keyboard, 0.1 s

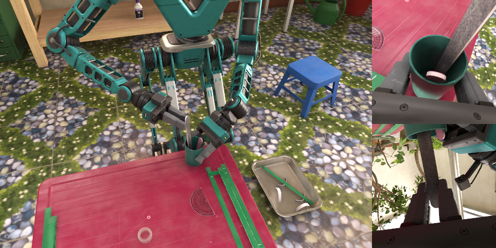R -6 609 623, 86 18 -48, 49 0 87, 18. L 25 729 603, -70 50 -51, -58 0 81, 62. Camera 1275, 0 70 71, 100 0 0

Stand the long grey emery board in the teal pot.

R> f1 x9 L> x8
